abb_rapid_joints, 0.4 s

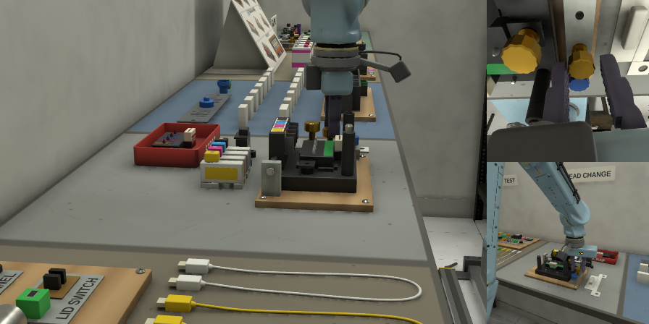R joints -6 10 -17 126 -9 52 -38, 416 -59 908, 0 0 -100, 17 -99 0, 27. Torso joints 399. Base. Camera 406 961 1141, 13 -95 -27, -99 -14 -1
MoveAbsJ [-6.0,10.1,-17.3,125.7,-9.2,52.0,-37.7], vmax, fine, tool0;
g_MoveTo 27.3;
Set_torso [398.9];
Set_base [0.0,0.0,0.0];

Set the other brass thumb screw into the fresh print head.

MoveAbsJ [-5.9,10.3,-17.3,125.8,-9.0,51.7,-37.8], vmax, fine, tool0;
g_MoveTo 0.3;
Set_base [0.0,-0.2,0.0];
